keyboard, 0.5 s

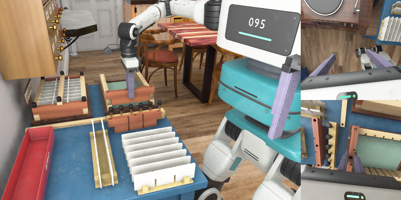R -82 445 897, 0 100 0, -28 0 96, 20. L 246 234 270, 0 100 0, -49 0 87, 128. Base. Camera 1263, 0 47 88, 100 0 0

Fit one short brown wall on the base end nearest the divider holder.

R> f26 x11
